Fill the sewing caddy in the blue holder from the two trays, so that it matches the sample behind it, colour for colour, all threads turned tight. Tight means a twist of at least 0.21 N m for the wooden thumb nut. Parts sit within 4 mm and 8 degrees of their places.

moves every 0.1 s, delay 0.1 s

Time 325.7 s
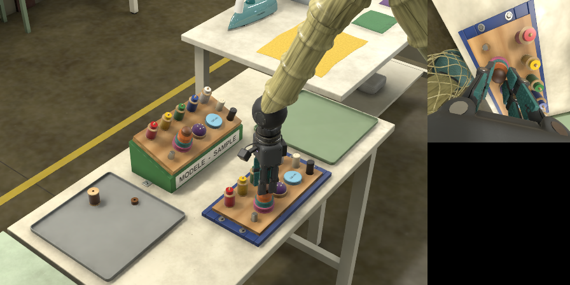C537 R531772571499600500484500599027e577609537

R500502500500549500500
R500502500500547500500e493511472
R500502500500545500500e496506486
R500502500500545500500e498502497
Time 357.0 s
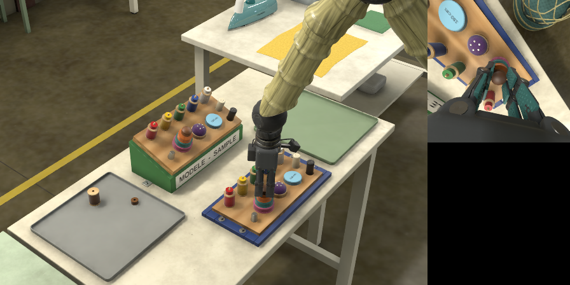C537 R531775571499600500482500402026e574613531

R500500500501526500500e497507481
R501500500500519500500
R501500501500514500500e499502496
R501500500500508500500
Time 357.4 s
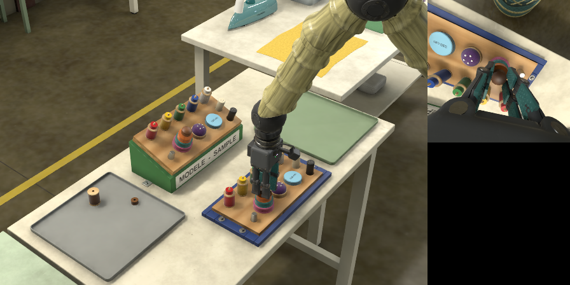C537 R531775571499600500445500416027e572615522

R500500500500504500500
hold
hold
R501500500500502500510
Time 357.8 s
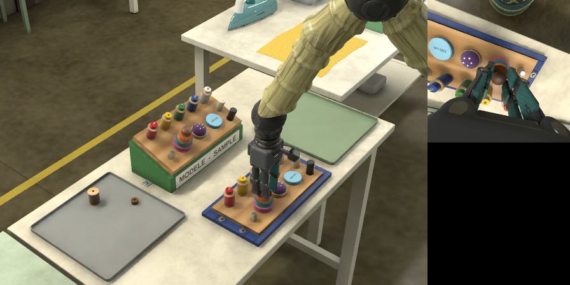C537 R531775571499600500440500420027e572615522

R501500500500502500509
hold
hold
R500497500500500500500
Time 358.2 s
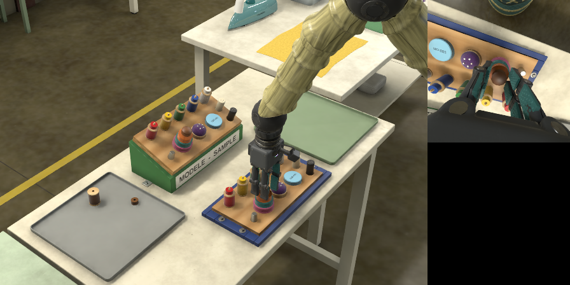C537 R531775571499600500439500420036e572615522

R500491500500497500500
R500485500500494500500e512490500
R500479500501491500500e517485502
R501473499500488500500
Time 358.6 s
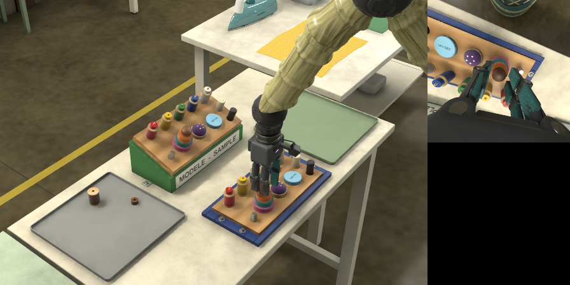C537 R531770571499600500445500417036e575613522

R502468499500485500500
R506463498500484500517
R512457497500484499500
R517459496500486499532
